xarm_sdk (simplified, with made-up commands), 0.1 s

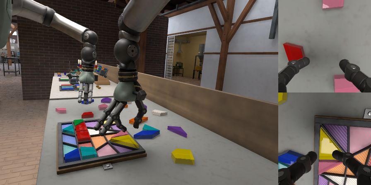R 434 -128 83, 8 -2 -100, -100 0 -8, 26, tips 0 -23 145, 23 102 130, 0 21 147, -23 102 130. L 421 314 72, -7 -1 -100, 32 95 -3, 52, tips 0 35 145, 23 -103 129, 0 -34 147, -23 -102 129. Base. Camera 155 -595 298, 54 82 -19, 84 -54 5
right.set_servo_cartesian([433.5, -127.8, 83.2, -175.3, -1.1, -90.2])
right.set_gripper_position(175)
right.move_thumb(0.0, -22.6, 144.9)
right.move_index(23.0, 102.1, 129.5)
right.move_middle(0.0, 21.1, 146.5)
right.move_ring(-23.0, 102.1, 129.5)
left.set_servo_cartesian([420.6, 314.3, 71.6, -178.2, -3.7, 160.9])
left.set_gripper_position(351)
left.move_thumb(0.0, 35.5, 144.9)
left.move_index(23.0, -102.6, 129.2)
left.move_middle(0.0, -34.2, 146.8)
left.move_ring(-23.0, -102.4, 129.4)
base.move(0.0, 0.0, 0.0)

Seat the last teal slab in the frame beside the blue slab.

right.set_servo_cartesian([438.2, -123.9, 78.3, -175.3, -0.4, -96.6])
right.set_gripper_position(278)
right.move_thumb(0.0, -32.3, 144.9)
right.move_index(23.0, 101.9, 129.6)
right.move_middle(0.0, 29.8, 146.5)
right.move_ring(-23.0, 101.9, 129.6)
left.set_servo_cartesian([423.2, 321.5, 70.7, -178.2, -3.5, 163.0])
left.set_gripper_position(348)
left.move_thumb(0.0, 35.2, 145.0)
left.move_index(23.0, -102.4, 129.5)
left.move_middle(0.0, -34.0, 146.8)
left.move_ring(-23.0, -102.3, 129.4)
base.move(-0.1, -0.1, 0.0)
